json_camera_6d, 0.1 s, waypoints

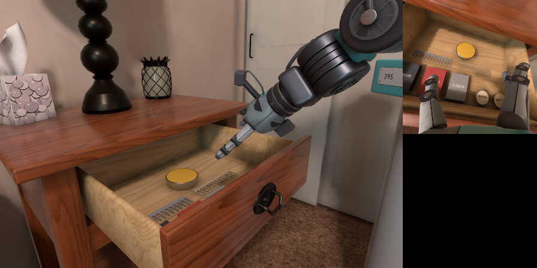R 69 5 502, -53 47 71, 48 -52 71, 106, tips 0 -64 122, 19 80 114, 0 63 123, -19 86 109. Camera 323, -3 -95 -30
{"arm": {"position": [0.069, 0.005, 0.502], "rotation": [-0.699, -0.714, -0.050, 0.481, -0.520, 0.706], "gripper": 0.106, "thumb": [0.000, -0.064, 0.122], "index": [0.019, 0.080, 0.114], "middle": [0.000, 0.063, 0.123], "ring": [-0.019, 0.086, 0.109]}}

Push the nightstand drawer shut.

{"arm": {"position": [0.092, 0.007, 0.482], "rotation": [-0.690, -0.723, -0.029, 0.498, -0.503, 0.706], "gripper": 0.106, "thumb": [0.000, -0.064, 0.122], "index": [0.019, 0.084, 0.111], "middle": [0.000, 0.062, 0.123], "ring": [-0.019, 0.086, 0.109]}}
